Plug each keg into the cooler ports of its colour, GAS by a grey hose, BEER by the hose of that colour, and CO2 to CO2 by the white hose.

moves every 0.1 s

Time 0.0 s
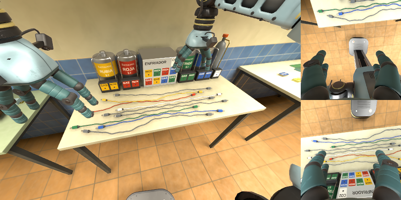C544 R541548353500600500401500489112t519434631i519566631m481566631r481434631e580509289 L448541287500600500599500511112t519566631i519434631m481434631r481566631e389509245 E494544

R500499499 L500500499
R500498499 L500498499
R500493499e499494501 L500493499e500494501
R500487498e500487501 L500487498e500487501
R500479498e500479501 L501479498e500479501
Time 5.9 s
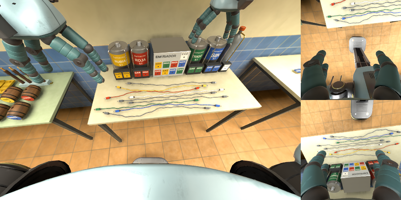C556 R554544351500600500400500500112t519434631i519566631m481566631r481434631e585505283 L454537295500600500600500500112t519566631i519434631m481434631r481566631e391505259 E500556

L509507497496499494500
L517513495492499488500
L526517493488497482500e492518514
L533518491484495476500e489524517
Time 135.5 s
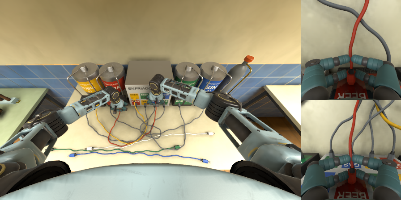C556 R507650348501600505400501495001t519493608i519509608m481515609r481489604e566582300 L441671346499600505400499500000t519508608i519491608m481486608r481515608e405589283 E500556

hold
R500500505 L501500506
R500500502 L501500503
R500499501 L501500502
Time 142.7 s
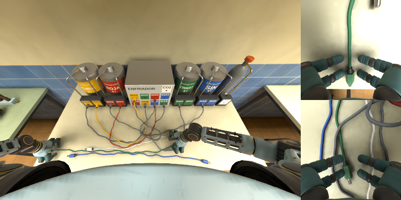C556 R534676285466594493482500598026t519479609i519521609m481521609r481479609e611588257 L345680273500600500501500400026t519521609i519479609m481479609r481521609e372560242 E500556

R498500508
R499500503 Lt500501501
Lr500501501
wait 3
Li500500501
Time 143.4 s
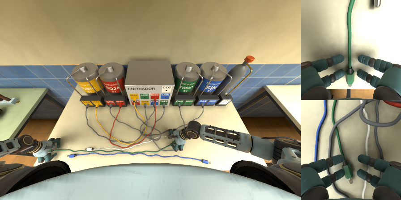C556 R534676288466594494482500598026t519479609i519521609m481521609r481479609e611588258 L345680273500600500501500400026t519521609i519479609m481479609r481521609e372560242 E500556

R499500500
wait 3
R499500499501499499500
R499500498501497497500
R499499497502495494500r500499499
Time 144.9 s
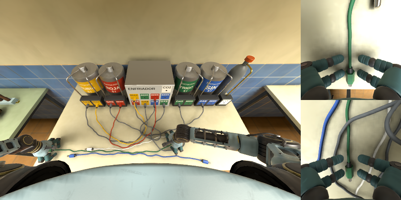C556 R533676284494600498458499591026t519479609i519521609m481521609r481479609e604593263 L346680273500600500501500400025t519521609i519479609m481479609r481521609e372560242 E500556

R499507497503494492500
R499509497 Li500499501m500499501r500501501
R500509498
R500508499500499499500
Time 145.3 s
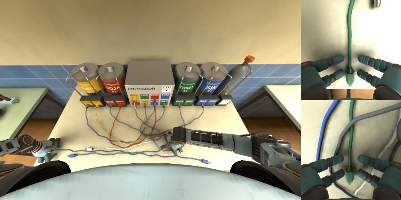C556 R533679284500600500454500589026t519479609i519521609m481521609r481479609e601596264 L346680273500600500501500400025t519521609i519479609m481479609r481522609e372560242 E500556

R500508499
hold
R500504499 Lr500500501
Rt500500501r500499501
Lt500502501
Lm500500501
Rt500504501i500496501m500496501r500504501 Lt500496500i500505500m500505500r500495500
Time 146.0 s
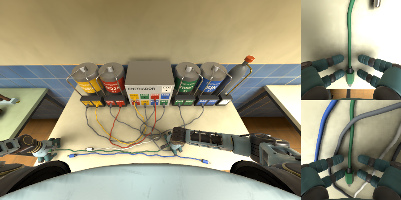C556 R533680284500600500454500589025t519479608i519521608m481521608r481479608e601596264 L346680273500600500501500400026t519521609i519479609m481479609r481521609e372560242 E500556

Lt500495500
Rt500504501i500496501m500496501r500504501 Li500505500m500505500r500495500
Rt500504501i500496501m500496501r500504501 Lt500495500i500505500m500505500r500495500
Rt500504501i500496501m500496501r500502501 Lt500495500i500505500m500502500r500495500
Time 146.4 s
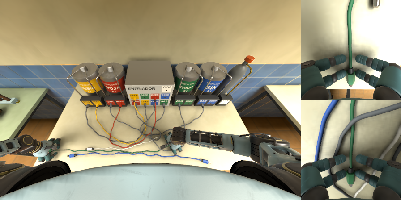C556 R533680284500600500454500589017t519483609i519517609m481517609r481483609e601596264 L346680273500600500501500400016t519516609i519483609m481483609r481517609e372560243 E500556

Rt500505500i500495500m500501500r500499500 Lm500499500r500501500
Rt500505500i500495500m500501500 Lt500495500i500505500
Rt500505500i500495500 Lt500496500i500504500
Rt500504501i500496501 Lt500496501i500504501r500501501
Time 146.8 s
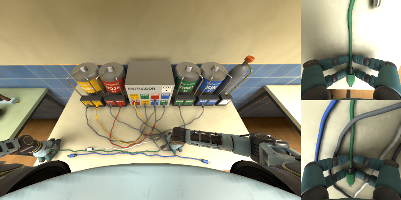C556 R533680284500600500454500589005t519490608i519511608m481516608r481483608e601596264 L346680273500600500501500400004t519510608i519489608m481483608r481517608e372560242 E500556

Rt500504501i500496501r500499501 Lt500496501i500504501
Rt500504501i500496501 Lt500496501i500504501
Rt500501500i500499500m500499500r500501500 Lt500499500i500501500m500502500r500499500
Rt500503498i500495497m500494498r500506498 Lt500497497i500506496m500506497r500494497
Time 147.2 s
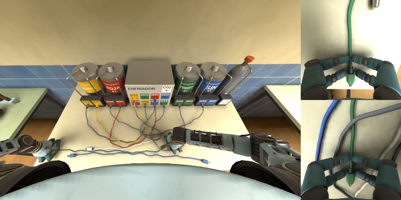C556 R533680284499600500454500589002t519492609i519510609m481517609r481482609e601596264 L346680273500600500501500400002t519508610i519490610m481482609r481517609e372560243 E500556

Rt500505496i500491494m500490495r500509495 Lt500495495i500509493m500510494r500490494
Rt500506496i500490493m500490494r500510494 Lt500494495i500510493m500510494r500490494
hold
hold
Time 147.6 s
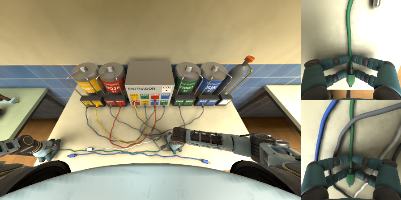C556 R533680284500600500454500589002t519492608i519510608m481515608r481485608e601596264 L346680273500600500501500400002t519508608i519490608m481485608r481515608e372560242 E500556

Rr500508495
R500502500 L501500500
R499497499 L503491500
R498491499 L506480501500501500500
R497481498 L513464505500505500500
R497473498 L523455511500510500500
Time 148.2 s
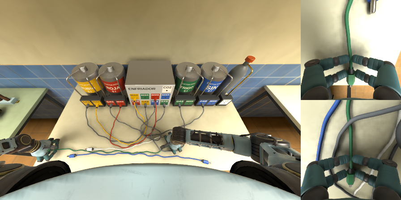C556 R533678283500600500454500589002t519492608i519510609m481515608r481485608e602596263 L348675273500600500500500400002t519508608i519490608m481485608r481516608e372555240 E500556

R499467503500498500500 L536456524500519500500
R501466512500495500500 L546464536501526500500
R505470522500492500500 L553472546501528500500
R509476530500490500500 L555477551501526500500
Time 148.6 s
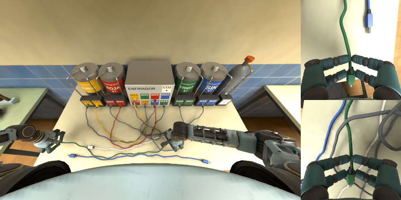C556 R532666287500600500450500586002t519492608i519510609m481515608r481485608e604592266 L361662284500600501474501403001t519508608i519490608m481485608r481516608e371546239 E500556

R513482534500488500500 L556479552500524501500
R514484535501487500500 L557479551500523501500
R515485535501486500500e504484514 L559479549501522501500
R515486535501485500500 L561479546501522500500
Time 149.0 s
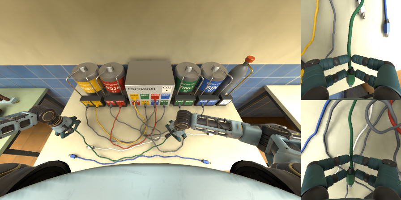C556 R537660299500600501437499578002t519492608i519510609m481515608r481485608e606587270 L380655302499600501448500415002t519508608i519490608m481485608r481516608e371552242 E500556

R515487536501485500500 L565480542501521500500
R514487536501484499500 L567480538501521500500e509530530
R516488536501483499500 L570481533501520500500
R517490535501482499500 L571481529501520500500
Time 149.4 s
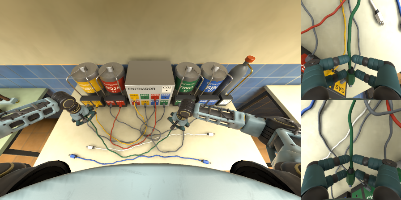C556 R541656311501600502423499564002t519492608i519510609m481515608r481485608e606583274 L403648316499600502428500430001t519508608i519490608m481485608r481516608e374563251 E500556

R520493533501482500500 L573483524500520500500
R523495531501481500500 L575483521501519500500
R526499528501481500500 L576484517501518500500
R527502525501481499500 L577484515501518500500
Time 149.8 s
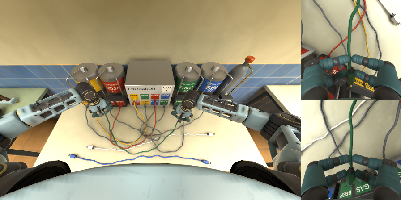C556 R548654321500600502412499548002t519492608i519510609m481515608r481485608e607579275 L425643324499600502415500447001t519508608i519491608m481485608r481516608e381573264 E500556

R529506521501481499500 L577485513500518500500
R530509518501481499500 L577485512500518500500
R532513516501481500500 L577485512501517500500
R532516515501481500500 L577486511501517500500
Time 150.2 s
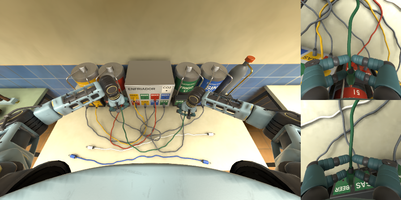C556 R559657330500600503403499524002t519492608i519510609m481515608r481485608e608577275 L455637329499600503405500468001t519508608i519491608m481485608r481516608e396581279 E500556

R532520514501483499500 L575496512501518500500e556507539
R529524512501485499500 L572509511501518500500
R524525510501488499500 L559526510501516500500
R519524509501490500500 L545537508501513499500
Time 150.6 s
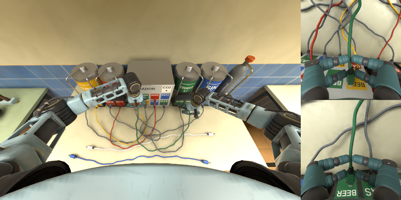C556 R569665335500600503400500505002t519492608i519510609m481515608r481485608e607578275 L479639334499600504401499489001t519508608i519491608m481485608r481516608e415583291 E500556

R514519506 L529537505501509499500
R509514504501496500500 L518531503501507499500
R504508501 L508519501
hold
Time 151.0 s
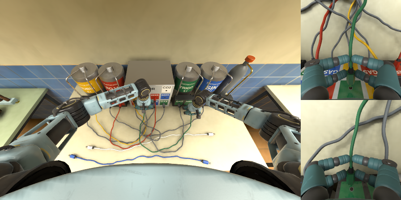C556 R573671337499600504400499499002t519492608i519510609m481515608r481485608e606580275 L488650336499600504400499499001t519508608i519491608m481485608r481516608e424587292 E500556

hold
R499499499500500499500
hold
hold
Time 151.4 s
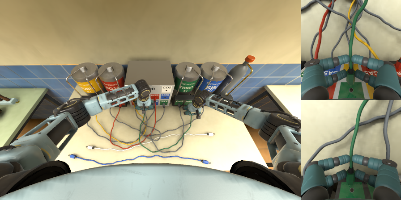C556 R573671337500600504400500499002t519492608i519510609m481515608r481485608e606580275 L488650336499600504400500499001t519508608i519491608m481485608r481516608e424587292 E500556

hold
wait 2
L497500499
R498498499
hold
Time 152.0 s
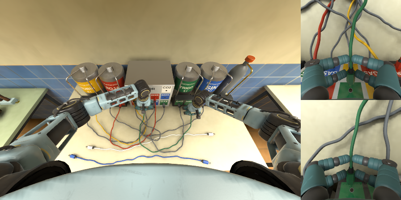C556 R573671337500600504400500499002t519492608i519510609m481515608r481485608e606580275 L488651336500600504400500499001t519508608i519491608m481485608r481516608e424587292 E500556

hold
hold
R500500503500498500500 L499499503
R500500506500497500500 L500499507499499500500
R499500509500496500500 L500499509
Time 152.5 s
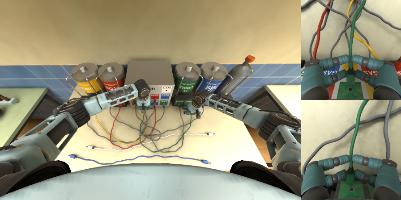C556 R573671338500600504400500497002t519492608i519510609m481515608r481485608e605580276 L488651337499600504400500499001t519508608i519491608m481485608r481516608e424587293 E500556

R499500508500497500500 L501499508
R500500508 L500499507500499500500
R499499507 L499499507
R499499508 L499499507
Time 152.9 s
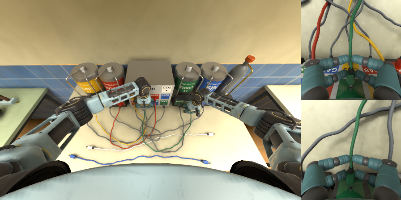C556 R573672341500600504400500495002t519492608i519510609m481515608r481485608e603581278 L488651340499600503400499497001t519508608i519491608m481485608r481516608e426586293 E500556

R499499508 L499499508
R499499508 L499499508
R499498509 L498500509
R499499510 L499500510
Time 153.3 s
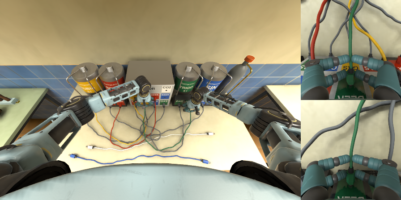C556 R573671345500600504400500495002t519492608i519510609m481515608r481485608e601582281 L488650343499600503400499497001t519508608i519491608m481485608r481516608e428586295 E500556

R499500509 L499501509
R499499506
hold
hold
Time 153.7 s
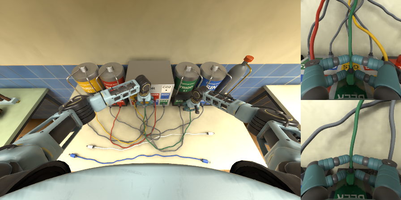C556 R573671347500600504400500495002t519492608i519510609m481515608r481485608e600582283 L488651345499600504400499497001t519508608i519491608m481485608r481516608e429586297 E500556

hold
R500499506t500509493i500485488m500486490r500514491 L498500506t500490493i500514489m500514491r500485490
R500499507t500513488i500480480m500480482r500520483 L498499507t500486487i500520481m500520483r500480482
R499499509t500514488i500479480 L499499509r500479482
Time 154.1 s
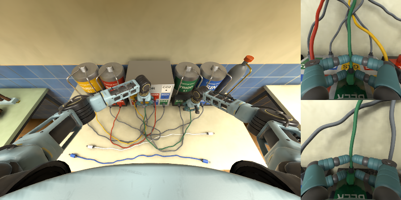C556 R573671347500600504400500495001t519492608i519509609m481515608r481486607e600582283 L488650345499600504400499497001t519508608i519491608m481486608r481515608e429586297 E500556

R499499511 L499499511
R499499513 L498500512
R498499512m500479480r500516486 L498500510
R498498511r500516488 L498500510
